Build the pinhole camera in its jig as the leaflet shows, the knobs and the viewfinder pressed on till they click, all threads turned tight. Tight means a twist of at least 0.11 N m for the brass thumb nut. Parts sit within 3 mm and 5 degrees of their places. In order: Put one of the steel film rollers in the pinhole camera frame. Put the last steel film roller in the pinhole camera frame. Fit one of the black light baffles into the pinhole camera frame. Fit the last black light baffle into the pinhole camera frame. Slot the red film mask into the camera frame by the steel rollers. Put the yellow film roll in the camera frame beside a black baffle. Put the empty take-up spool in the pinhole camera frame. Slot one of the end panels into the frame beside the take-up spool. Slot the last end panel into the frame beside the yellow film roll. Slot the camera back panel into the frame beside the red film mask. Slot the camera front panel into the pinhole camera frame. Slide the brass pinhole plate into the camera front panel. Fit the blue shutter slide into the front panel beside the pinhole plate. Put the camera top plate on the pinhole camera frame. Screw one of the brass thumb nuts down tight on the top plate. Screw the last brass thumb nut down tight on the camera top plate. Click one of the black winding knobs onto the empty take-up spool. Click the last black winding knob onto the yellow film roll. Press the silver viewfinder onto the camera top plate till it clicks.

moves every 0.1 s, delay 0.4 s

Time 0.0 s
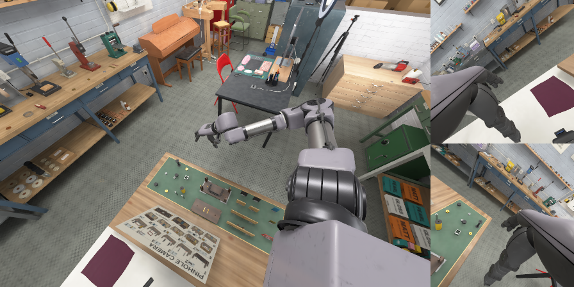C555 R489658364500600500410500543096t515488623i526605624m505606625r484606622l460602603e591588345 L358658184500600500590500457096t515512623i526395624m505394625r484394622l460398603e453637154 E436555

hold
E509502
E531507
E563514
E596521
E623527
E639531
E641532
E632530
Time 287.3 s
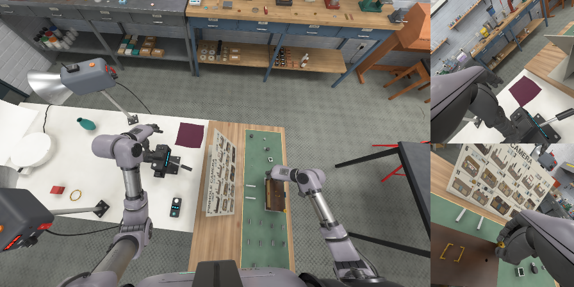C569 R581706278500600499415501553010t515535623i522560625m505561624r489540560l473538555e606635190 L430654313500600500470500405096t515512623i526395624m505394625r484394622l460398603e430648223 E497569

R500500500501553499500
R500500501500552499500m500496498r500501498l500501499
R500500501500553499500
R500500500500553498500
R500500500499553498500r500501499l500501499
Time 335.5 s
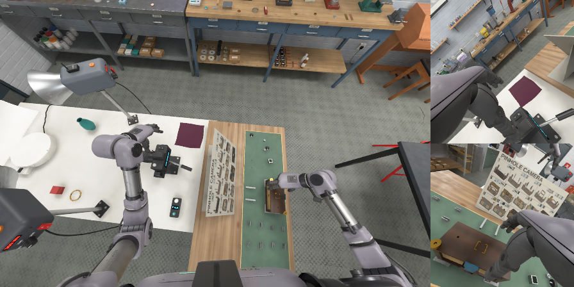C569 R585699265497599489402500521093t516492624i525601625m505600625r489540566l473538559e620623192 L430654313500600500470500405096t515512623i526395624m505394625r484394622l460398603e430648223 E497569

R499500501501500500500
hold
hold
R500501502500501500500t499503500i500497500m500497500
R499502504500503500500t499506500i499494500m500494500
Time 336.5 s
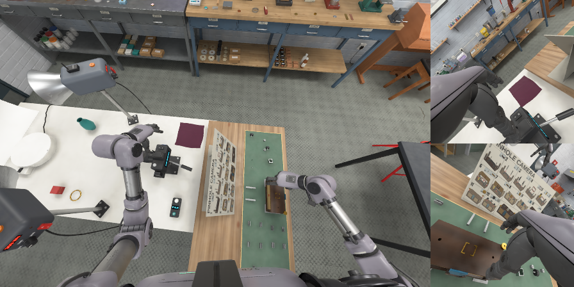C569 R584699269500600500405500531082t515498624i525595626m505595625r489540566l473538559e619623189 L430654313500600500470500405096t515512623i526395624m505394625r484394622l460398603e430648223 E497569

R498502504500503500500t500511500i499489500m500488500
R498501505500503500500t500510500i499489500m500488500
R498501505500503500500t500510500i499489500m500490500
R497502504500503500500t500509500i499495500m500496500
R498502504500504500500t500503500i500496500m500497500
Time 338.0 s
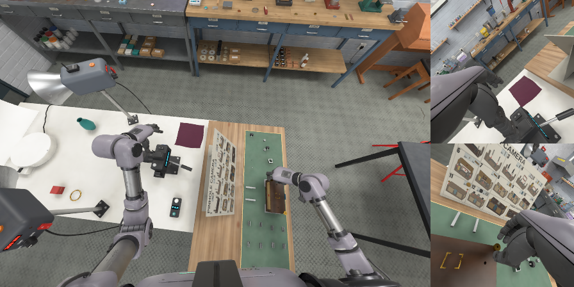C569 R580702276500600501412500547026t515526624i522567626m505567625r489540566l473538559e610631189 L429654313500600500470500405096t515512623i526395624m505394625r484394622l460398603e430648223 E497569

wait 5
R500501500
R500503500
R500505500
R500506500
R500506500
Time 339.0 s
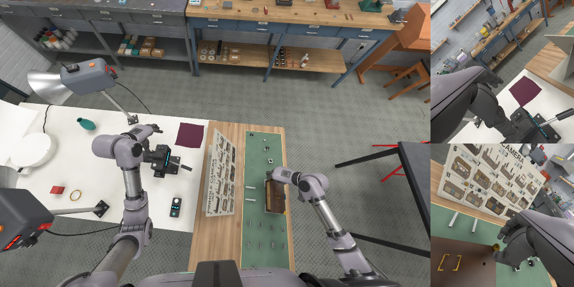C569 R581702276500600501412500547026t515526624i522568625m505567625r489540566l473538559e609632189 L430654313500600500470500405096t515512623i526395624m505394625r484394622l460398603e430648223 E497569

R500506500
R500505500
R500505500
hold
hold
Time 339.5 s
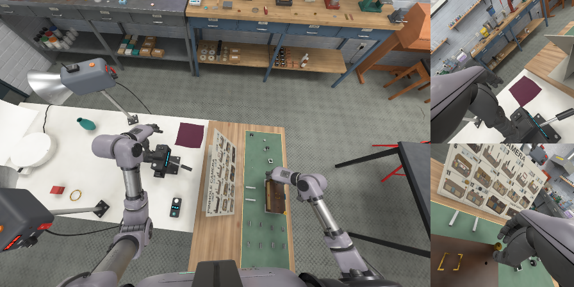C569 R581704276500600500412500547026t515526624i522568625m505567625r489540566l473538559e607633189 L430654313500600500470500405096t515512623i526395624m505394625r484394622l460398603e430648223 E497569

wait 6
Rt500503500i500497500m500498500
Rt500505500i499495500m500495500
Ri499495500
R500501500500501500500t500505500i499494500m500495500
Rt500505500i499494500m500495500
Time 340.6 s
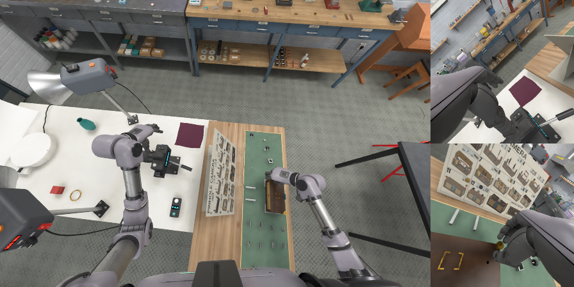C569 R581706276500600500412500547025t515527625i522567625m505567625r489540566l473538559e606634189 L430654313500600500470500405096t515512623i526395624m505394625r484394622l460398603e430648223 E497569

Rt500505500i499494500m500495500
Rt500506500i500499500m500499500
Rt500507500i500501499m500501500
R500501499500501500500t501509497i499493498m500496498
Rt502520492i499485495m500488495r500501498l500500498
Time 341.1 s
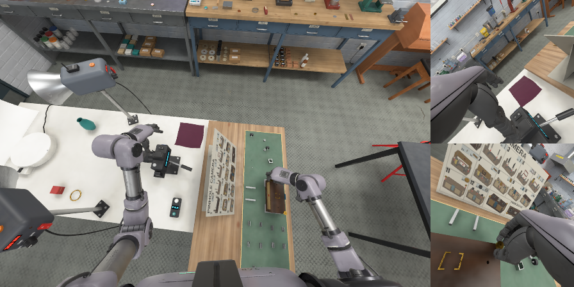C569 R581706276500600500412500548013t515532625i522560626m505560626r489540566l473538559e606634189 L430654314500600500470500405096t515512623i526395624m505394625r484394622l460398603e430648223 E497569

Rt504530485i498478492m500482491r500500497
Rt504534483i498479491m500483491l500500497
R501501500500501500500r500500497
Rr500500497l500500498
R500500500l500500498
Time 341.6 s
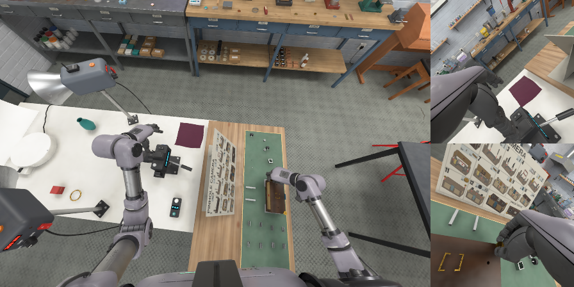C569 R581706276500600500413500549008t515535624i521559626m505558625r489540564l473538558e606634189 L430654314500600500470500405096t515512623i526395624m505394625r484394622l460398603e430648223 E497569

Rr500500497l500500498
R500500500500501500500
R500500500500502500500r500501497l500501498
R500500500500503500500
R500500500500505500500
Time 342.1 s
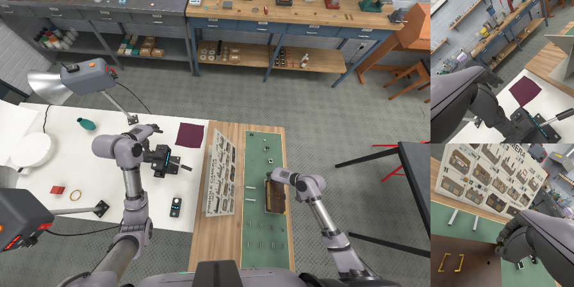C569 R581706276500600500413500550007t515536624i521558626m505557625r489540560l473538555e606634189 L430654313500600500470500405096t515512623i526395624m505394625r484394622l460398603e430648223 E497569

R500500500500508500500t505533484r500501498l500501498
R500500500500511500500
R500500500500513500500
R500500500500513500500t507533484r500502499l500501499
R500500500500513500500
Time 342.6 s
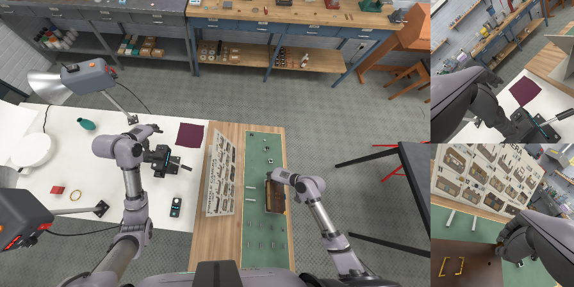C569 R581706276500600500418500557007t514536624i521558626m505558625r488541557l473539552e606634187 L430654313500600500470500405096t515512623i526395624m505394625r484394622l460398603e430648223 E497569

R500500500500513500500
R500500500500513499500
R500500500500512499500
R500500500501508500500t511533484m500482491
hold
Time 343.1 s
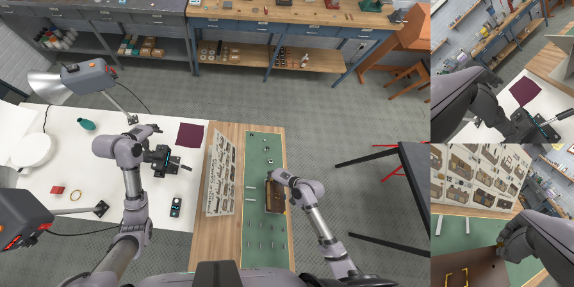C569 R580706275499600500434500575007t511536624i521557625m505558625r488543555l472540551e602634182 L430654313500600500470500405096t515512623i526395624m505394625r484394622l460398603e430648223 E497569

hold
Rt513533484i499483493
Rt510526489i499487495m500486493
Rt503509497i500495498m500495498
Rt499500500i500500499m500501500
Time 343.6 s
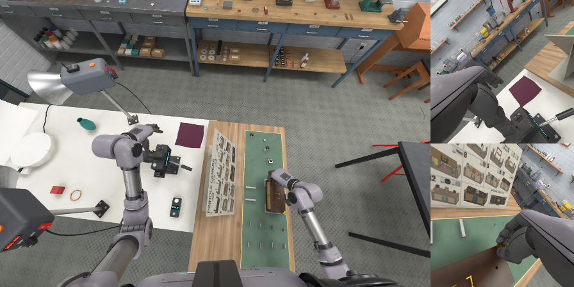C569 R580706275500600501443499582007t510536624i521557625m505559625r488543555l472540550e599635179 L430654313500600500470500405096t515512623i526395624m505394625r484394622l460398603e430648223 E497569

Rt499500500
Rt500499500i500501500m500501500
hold
Rt501497499i500502500m500502499
Rt502493500i501506500m500507500r500499503l500499502
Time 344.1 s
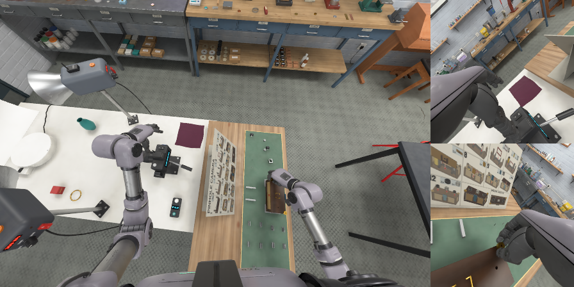C569 R580706275500600501443499582011t510534624i521559625m505561626r488543555l472540550e599635179 L430654313500600500470500405096t515512623i526395624m505394625r484394622l460398603e430648223 E497569

Rt504490500i501511500m500511500r500499505l501498505
Rt504493500i501512499m500508500r500499505l501498506
Rt503495501i501506500m500503500r500499505l500498505
Rt502499500i500501500m500499500r500499505l500499504
R500499500r500499504l500500503
R500490500i500498500r500499503
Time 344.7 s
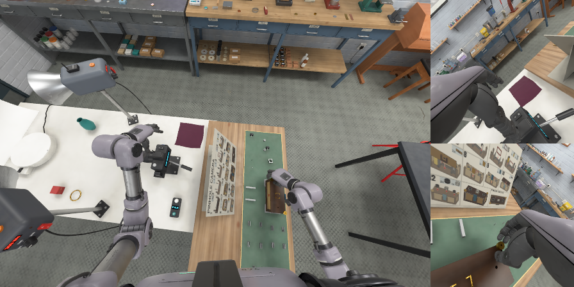C569 R581706275500600501443499582030t513525624i522569625m505571625r488542560l473538555e599635179 L430654313500600500470500405096t515512623i526395624m505394625r484394622l460398603e430648223 E497569

R500481500r500499502
R500478500
R499482500
R499489500
hold
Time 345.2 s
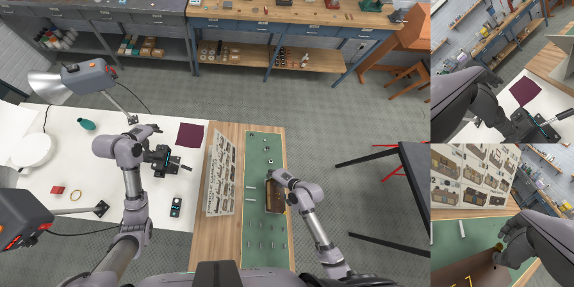C569 R581702275500600501443500582031t515524624i523570625m505570625r489541565l473538559e602633178 L430654313500600500470500405096t515512623i526395624m505394625r484394622l460398603e430648223 E497569

hold
hold
B500498502
B498493508
B496486517
B495478527
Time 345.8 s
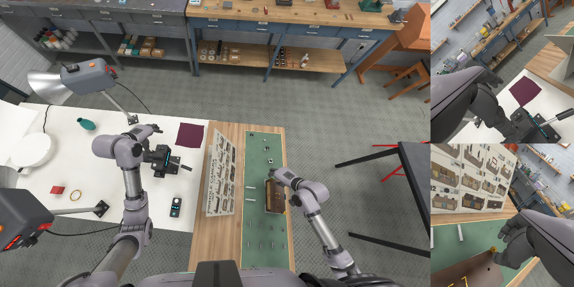C569 R580697275500600501443500582031t515524624i522569625m505570625r489540566l473538559e605631178 L430654313500600500470500405096t515512623i526395624m505394625r484394622l460398603e430648223 E497569

B494471536
B492464545
B491457553
B490451560
B490447565
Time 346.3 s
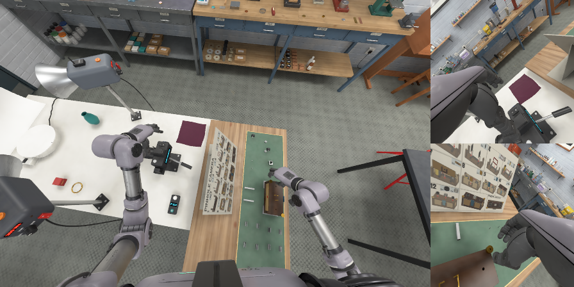C569 R581698276500600501440499580031t515524624i522569625m505570625r489540566l473538559e609631180 L429655308500600500474500404096t515512623i526395624m505394625r484394622l460398603e433649218 E497569

B489442572
B489439576
B489437578
R500500501500500500500 B488434581
B488432583
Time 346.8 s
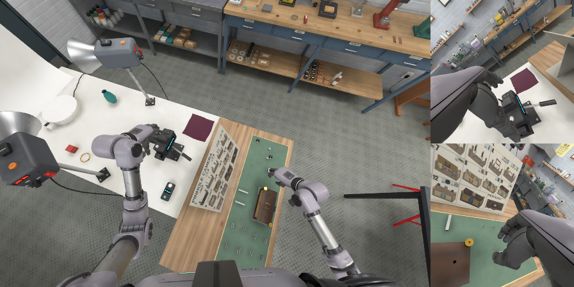C568 R586696277500600500439500579031t515524624i522569625m505570625r489540566l473538559e615630181 L433653308500600500475500403096t515512623i526395624m505394625r484394622l460398603e438647218 E497569

B488433582
B488433583
B488436579
B489438576
B490442571
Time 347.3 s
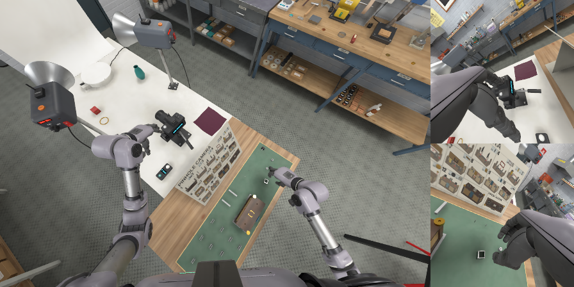C569 R580697279500600500437500578031t515524624i522569625m505570625r489540566l473538559e612631184 L427655306500600500477500403096t515512623i526395624m505394625r484394622l460398603e434649216 E497569

R500499501 B490446566
B490451561
B491457554
B492462548
B493469539
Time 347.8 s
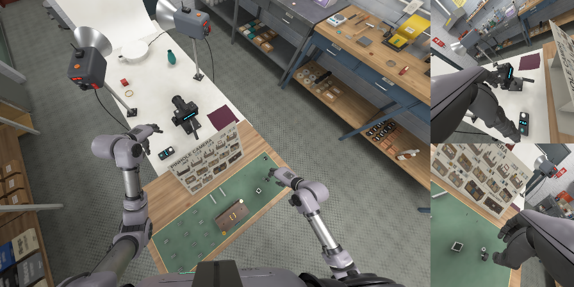C569 R582698274500600500439500579031t515524624i522569625m505570625r489540566l473538559e611632178 L430655305500600501474501403096t515512623i526395624m505394625r484394622l460398603e434649215 E497569

B494476530
B496483521
B498491511
hold
hold
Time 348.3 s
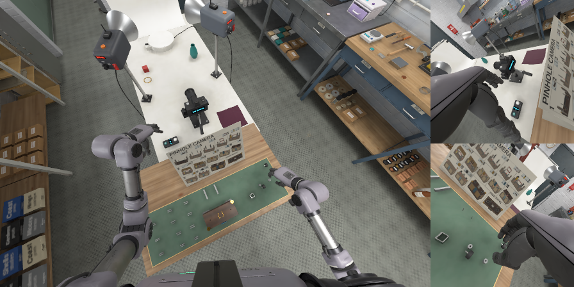C569 R580696277500600500440500580031t515524624i522569625m505570625r489540566l473538559e608631181 L428654310500600500474500404096t515512623i526395624m505394625r484394622l460398603e432648219 E497569

hold
Rt500497501i501505501m500497498
Rt499487503i501516503m500484488
Rt499474501i502524502m500474469
Rt500470498i503529498m500478459
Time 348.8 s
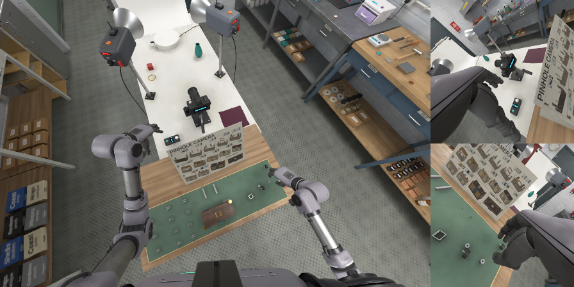C569 R577699278500600500444500583031t515524624i522569625m505570625r489540566l473538559e601633180 L426657317500600500469500405096t515512623i526395624m505394625r484394622l460398603e427650227 E497569

Rt501476497i502521497m500491466
Rm500499479
Rm500500491
Rm500499495
hold
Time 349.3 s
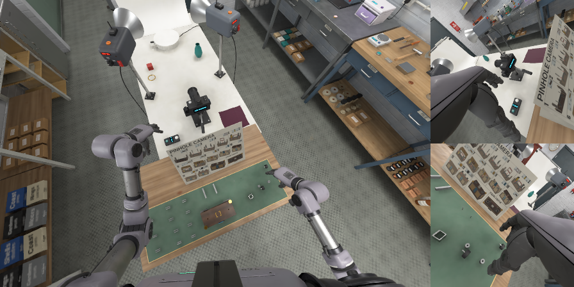C569 R577699278500600500444500583064t515493624i525601626m505543584r489540566l473538559e601633180 L427657317500600500469500405096t515512623i526395624m505394625r484394622l460398603e427650227 E497569

Rm500500499
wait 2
R501503504498502503500t500508501i500497500
R502505508497504505500t500512501i500493500
R504506512496505507500t500514501i499491500
R504507512496506508500t499512500i499492499
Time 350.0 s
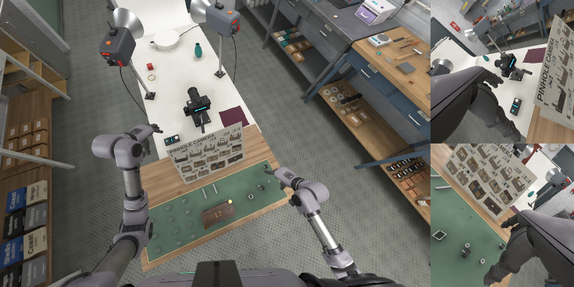C569 R577699278500600500444500583070t515488623i526603625m505543574r489540566l473538559e601633180 L426657317500600500469500405096t515512623i526395624m505394625r484394622l460398603e427650227 E497569

R504508512496506508500t499511500i499493499
R503508512495506508500t500511500i499491500
R503508513495506508500t500512500i499490500
R504508513496506508500t500511500i499489500
R504509512496506508500t500503500i499489500
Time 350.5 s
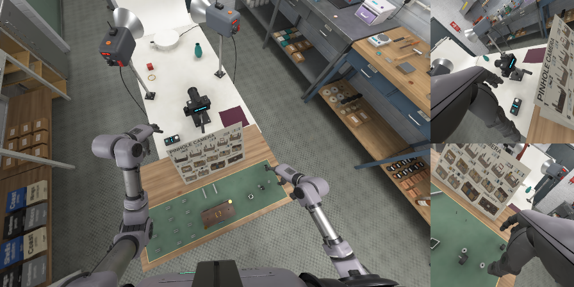C569 R578703283487599494452499588046t515506624i525591626m505543574r489540566l473538559e603635187 L427657317500600500469500405096t515512623i526395624m505394625r484394622l460398603e427650227 E497569

R503508512495506508500t500501500i499495500
R503508512495506508500i499495500
R504508512496506508500t500501500
R504508512496506508500t500499500i500499500
R503508512495506508500t501508499i500492499m500500499r500500499
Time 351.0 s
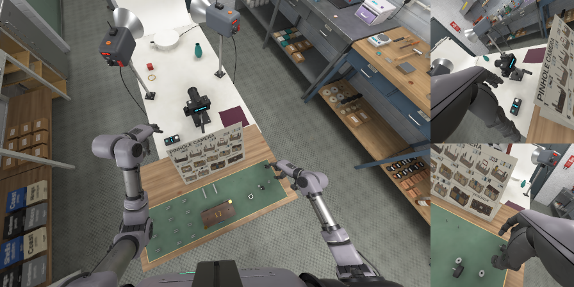C569 R579707290471595488462500592028t515517624i523576626m505543574r489540566l473538559e602637196 L427657317500600500469500405096t515512623i526395624m505394625r484394622l460398603e427651227 E497569

R503508512495506508500t500501500i500499500m500501500r500500501
R504509512496506508500t500503500i500497500m500501500r500499500
R504510512496506508500t499499501i500504501m500500501r500500501
R503512512495506508500i500502500
R503517511495506507500
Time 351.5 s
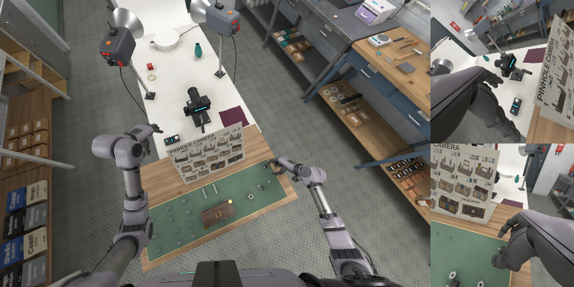C569 R580711296455588484472503596021t515521624i522569625m505543574r489540566l473538559e601640206 L426657317500600500469500405096t515512623i526395624m505394625r484394622l460398603e427651227 E497569

R503521510496506507500
R502520507
R501516503499501501500
R500510500
hold
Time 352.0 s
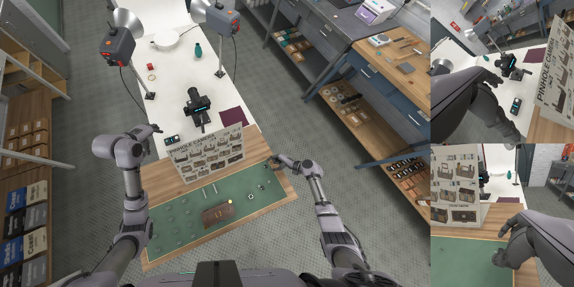C569 R582719302441579483482508598023t514520625i523573625m505544575r489540567l473538559e597642218 L426657317500600500469500405096t515512623i526395624m505394625r484394622l460398603e427651227 E497569

hold
hold
R500507499500503500500
R500514498499505499500
R500516498499504499500
R500513500
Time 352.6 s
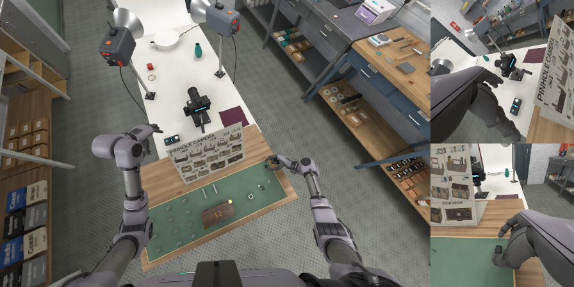C569 R582723303440578483483508598023t514520625i523573625m505544575r489540567l473538559e595643221 L426657317500600500469500405096t515512623i526395624m505394625r484394622l460398603e427650227 E497569

R500507501
hold
hold
hold
Rt501505499i500497500
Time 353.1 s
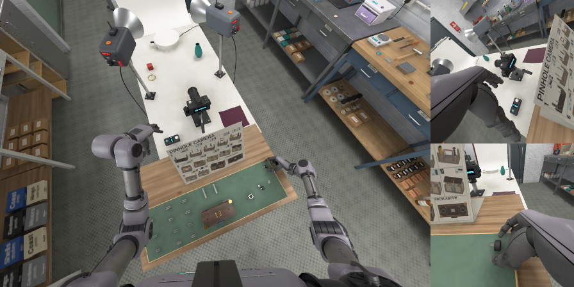C569 R582730302439578485488509599023t514520625i523573625m505544575r489540567l473538559e592644224 L427657317500600500469500405096t515512623i526395624m505394625r484394622l460398603e427650227 E497569

Rt501507499i500496500
Ri500496500
Rt500504500i500496500
Rt500503500i500496500
Ri500496500
Rt500503500i500496500
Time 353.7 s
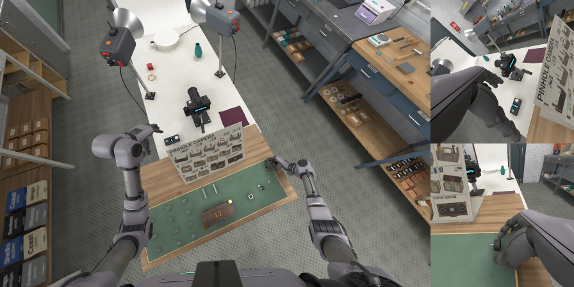C569 R582730302440578485488509599016t515526624i522569625m505544575r489540567l473538559e592644224 L426657317500600500469500405096t515512623i526395624m505394625r484394622l460398603e427650227 E497569

Rt500503500i500496500
Rt500503500i500495500
Rt500501499i500497499m500500499r500500499
Rt500506499i499494498m500500498r500500498l500500499
Rt501510497i499490496m500500497r500500497l500500497
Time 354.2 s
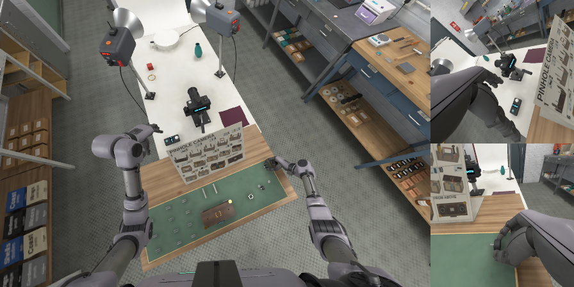C569 R582730302440578485488509599010t515529624i522564626m505544575r489540567l473538559e592644224 L426657317500600500469500405096t515512623i526395624m505394625r484394622l460398603e427650227 E497569

R501495500t501511497m500500497r500500497
R501484500t502512497i499490497m500500497r500500497
R501472500m500500497r500500497l500500498
R500460500m500500497r500500497l500500498
R498452498502499500500m500500497r500500497l500500498
